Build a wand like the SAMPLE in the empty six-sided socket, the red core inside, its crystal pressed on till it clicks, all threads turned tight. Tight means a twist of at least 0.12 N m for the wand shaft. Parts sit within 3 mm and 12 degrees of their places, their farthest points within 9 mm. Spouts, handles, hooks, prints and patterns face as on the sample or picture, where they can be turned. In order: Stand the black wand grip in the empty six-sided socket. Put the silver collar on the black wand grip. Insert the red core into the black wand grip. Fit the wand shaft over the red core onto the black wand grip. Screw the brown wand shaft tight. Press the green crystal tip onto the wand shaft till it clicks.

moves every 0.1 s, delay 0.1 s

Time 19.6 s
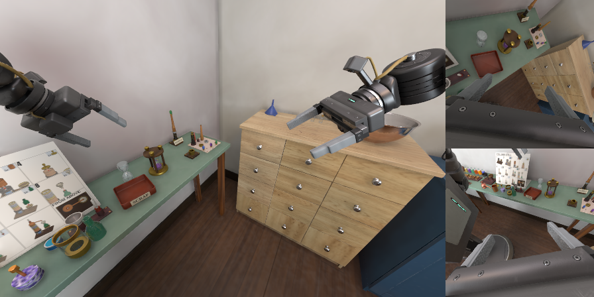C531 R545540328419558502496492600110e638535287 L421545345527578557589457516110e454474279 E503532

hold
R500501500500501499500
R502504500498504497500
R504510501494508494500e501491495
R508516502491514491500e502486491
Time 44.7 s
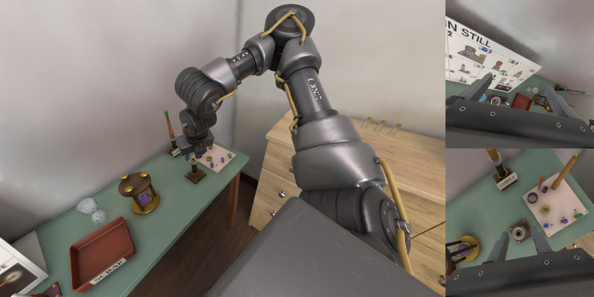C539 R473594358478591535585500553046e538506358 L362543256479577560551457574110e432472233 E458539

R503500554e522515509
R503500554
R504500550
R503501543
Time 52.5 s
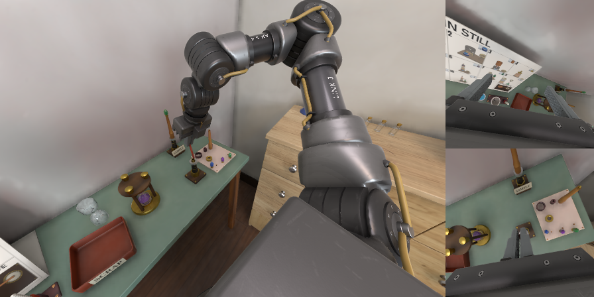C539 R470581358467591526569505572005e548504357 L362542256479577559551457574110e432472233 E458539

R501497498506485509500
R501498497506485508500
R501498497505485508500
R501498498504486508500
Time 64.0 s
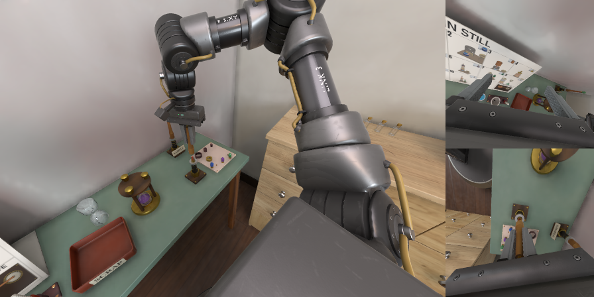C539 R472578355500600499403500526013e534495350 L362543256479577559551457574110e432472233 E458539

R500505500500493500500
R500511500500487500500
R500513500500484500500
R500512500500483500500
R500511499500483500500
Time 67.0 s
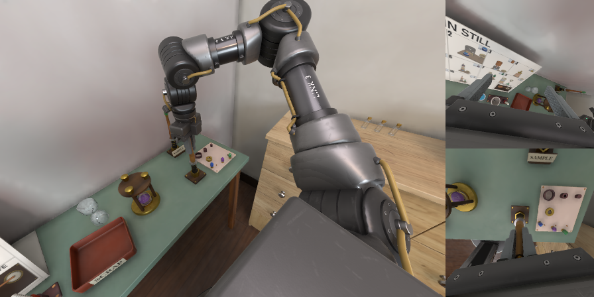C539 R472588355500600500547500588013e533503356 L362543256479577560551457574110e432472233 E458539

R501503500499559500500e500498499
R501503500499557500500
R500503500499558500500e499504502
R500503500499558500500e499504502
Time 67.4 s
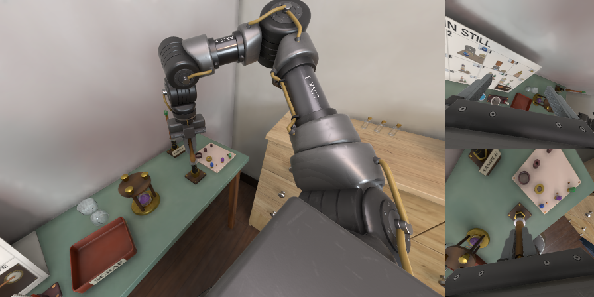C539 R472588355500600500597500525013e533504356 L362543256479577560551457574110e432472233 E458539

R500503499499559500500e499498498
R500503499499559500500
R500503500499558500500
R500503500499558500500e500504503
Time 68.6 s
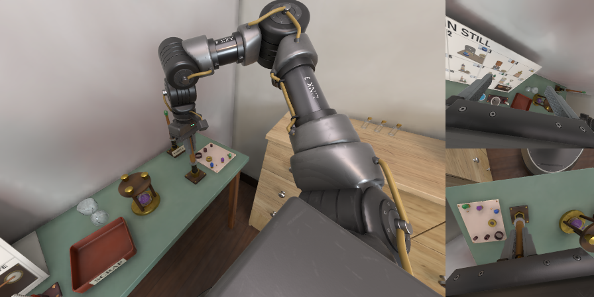C539 R472588355500600500440500420013e533504356 L362543256479577559551457574110e432472233 E458539

R500503500499515500500
hold
hold
R500501500500501500511
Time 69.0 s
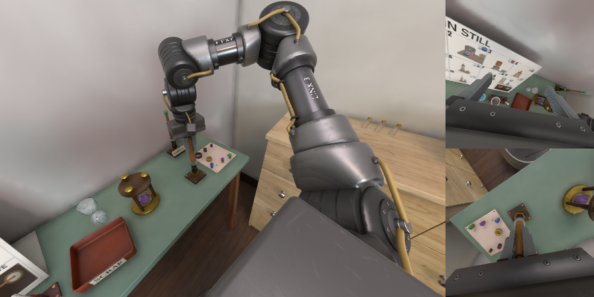C539 R472588355500600500418500442013e533505356 L362543256479577559551457574110e432472233 E458539

R500500500500497500500
R500500500499478500500
R501500500499457501500e501495497
R500499500500445501500
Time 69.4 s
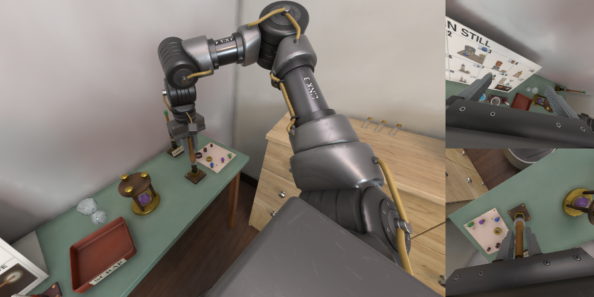C539 R472588355500600499426500433024e533504356 L362543256479578559551457574110e432472233 E458539

R500499499500443500500
R500499499500443500500e498492494
R500500500500443500500
R500500500500443500500
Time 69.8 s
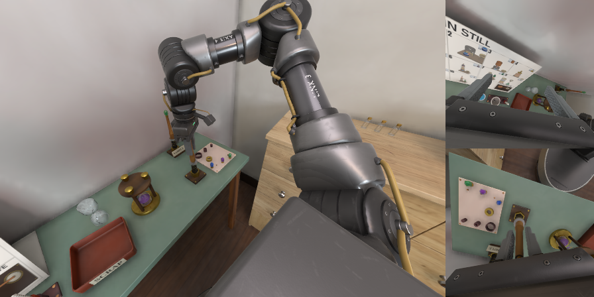C539 R472588355500600499496499400024e533502354 L362543256479578559551457574110e432472233 E458539

R500500500500443500500e499493495
R500500501500443500500e500499499
R500500500500443500500
R500500500499443500500
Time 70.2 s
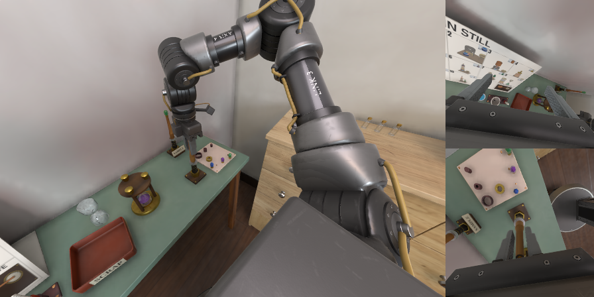C539 R472588355501600500571499430024e532500353 L362543256479578559551457574110e432472233 E458539

R500500500500443500500
R500500500500443500500e501502502
R500500500500443500500
R500500501500443500500
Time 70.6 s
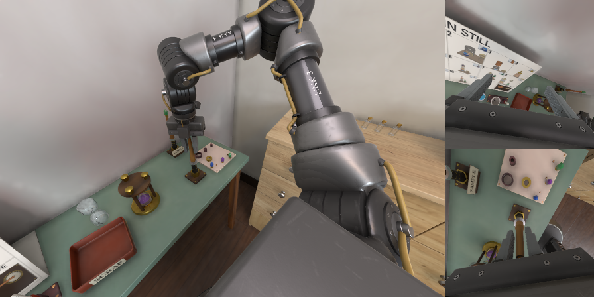C539 R472588355501600500599499514024e532500353 L362543256479577559551457574110e432472233 E458539

R500500500500443500500
R500499499500443500500e502501502
R500499499499443500500
R501500500499443500500
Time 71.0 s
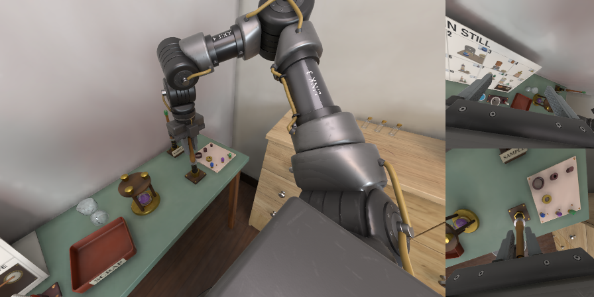C539 R472588355501600501565499576024e532499352 L362543256479577559551457574110e432472233 E458539

R500501501500443501500e502502501
R500500500500443501500
R500500500500444500500
R500499500500443500500e500500500
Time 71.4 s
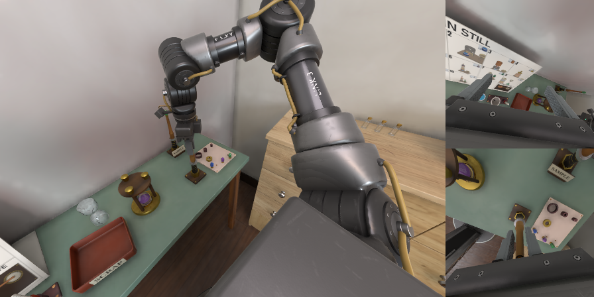C539 R472588355500600500489500599024e532500353 L362543256479578559551457574110e432472233 E458539

R500500500500443500500
R500500500500443500500
R500500500500444500500
R500500499499444500500
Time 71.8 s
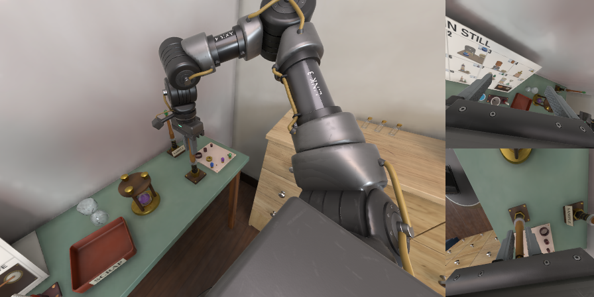C539 R472588355500600500419500559024e533499352 L362543256479578559551457574110e432472233 E458539

R500500499500445500500
R500500500500458500500
R500499500500472500477
R500500500500485500500
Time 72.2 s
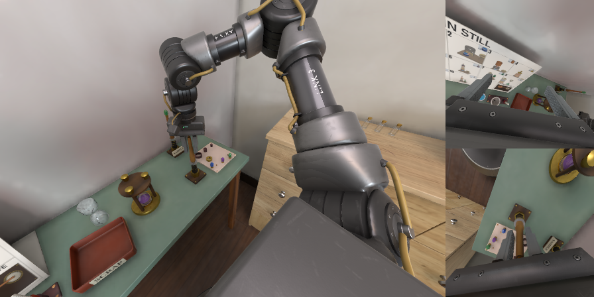C539 R472588355500600500401500489024e532498351 L362543256479578559551457574110e432472233 E458539

R500500500500493500500
R500501500500505500500
R500502500500517500500
R501502500500534500500
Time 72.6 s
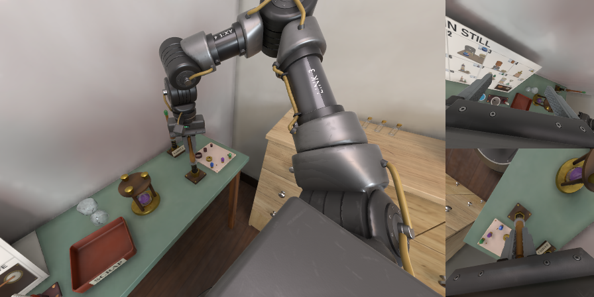C539 R472588355500600500402500478012e532497351 L362543256479577559551457574110e432472233 E458539

R501502500500549500500
R500502500500557500500e500506504
R500502500500559499500
R500502500500559499500
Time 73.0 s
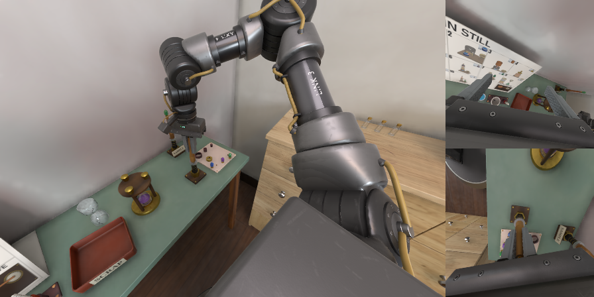C539 R472588355499600500408499538012e533499353 L362543256479578559551457574110e432472233 E458539

R501502500500559500500
R501502500500559500500e500506505
R501502500499558500500
R500502500499559500500
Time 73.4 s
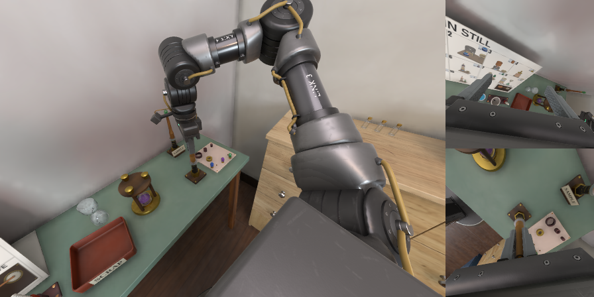C539 R472588355500600501466499594012e533502354 L362543256479577559551457574110e432472233 E458539

R500502500500559499500
R500502500500559499500e498503501
R501502500500558500500e499496497
R501502500500559500500
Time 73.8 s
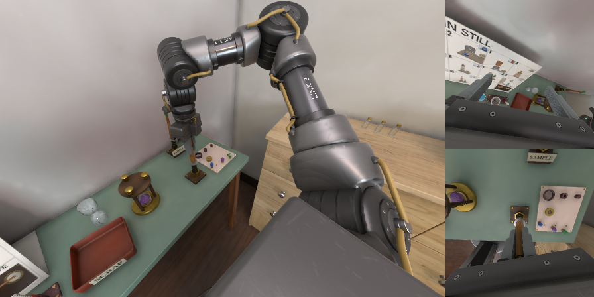C539 R472588355501600501547499588012e532504356 L362543256479578559551457574110e432472233 E458539

R500502499500558500500e499503502
R500502500499558500500e499503501
R500502500499558500500e499497498
R500502499500559500500
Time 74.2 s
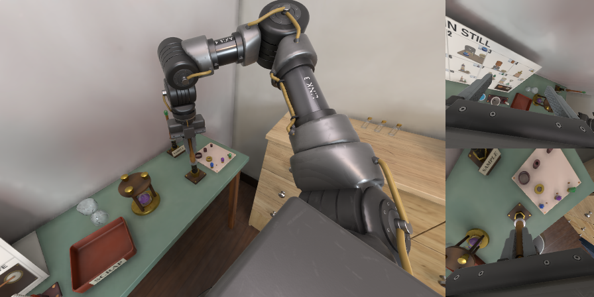C539 R472588355500600500599500515012e532503355 L362543256479578559551457574110e432472233 E458539

R500502499500558499500
R500502500499559500500e500504502
R500502500499558500500e501497498
R500502499500559500500
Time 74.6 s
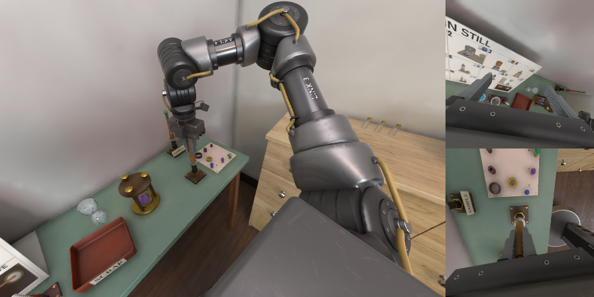C539 R472588355501600500584499445012e532504356 L362543256479578559551457574110e432472233 E458539

R500502499500559500500e500504502
R500502500500559500500
R500502500499557500500e500498499
R500502500499558500500
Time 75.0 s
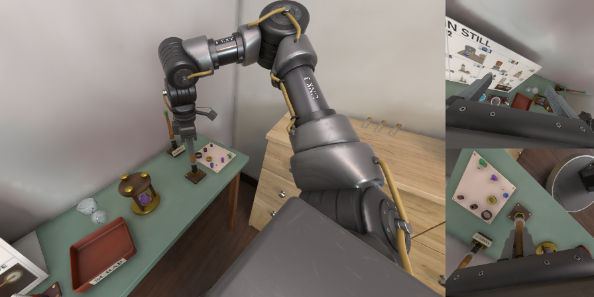C539 R472588355500600500515500401012e533505356 L362543256479577559551457574110e432472233 E458539

R500502500500558500500e501502502
R500502500500558500500
R500502500500555500500
R500501500500536500500
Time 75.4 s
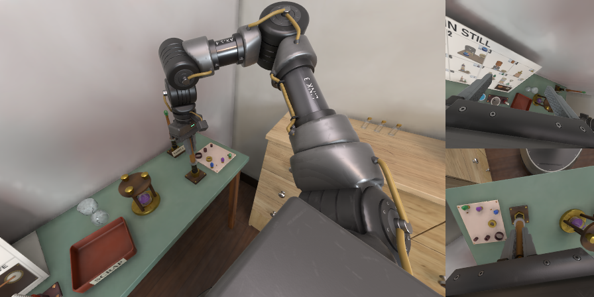C539 R472588355500600500431500428012e533506357 L362543256479577559551457574110e432472233 E458539

hold
hold
hold
R500501500500500500511
R500500500500497500500
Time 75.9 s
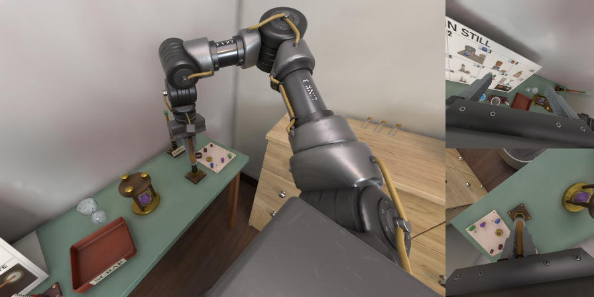C539 R472588355500600500417500445012e533507358 L362543256479577559551457574110e432472233 E458539

R500500500500477500500e500495497
R500500500500456500500
R500499500500445500500
R500499500500444500500e500493495
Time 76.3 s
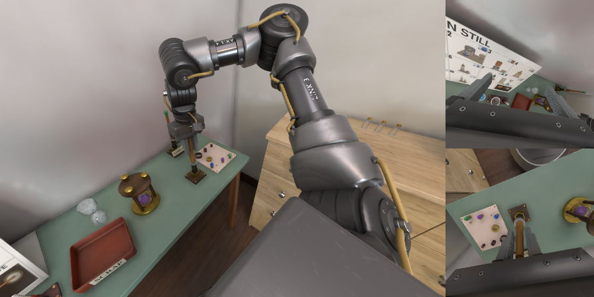C539 R472589355500600500438500421023e533505356 L362543256479578559551457574110e432472233 E458539

R500500500500442500500
R500500499500442500500
R500500500500443500500e499493495
R500499500500443500500
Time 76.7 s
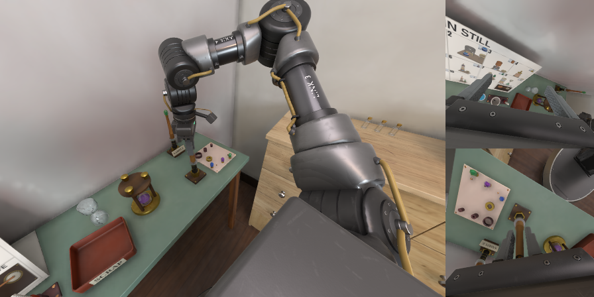C539 R472588355500600500515500401023e533503355 L362543256479578559551457574110e432472233 E458539

R500499500500443500500
R500500500500443500500e500493495
R500500500500443500500e500497498
R500500500500443500500
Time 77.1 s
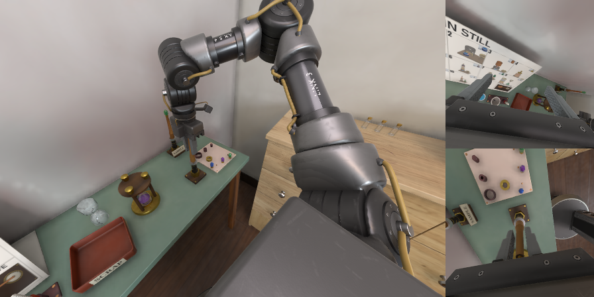C539 R472588355500600500583499444023e532500353 L362543256479578559551457574110e432472233 E458539

R500500500500443500500
R500500500500443500500
R500500500500443501500e502504504
R500500500500443501500
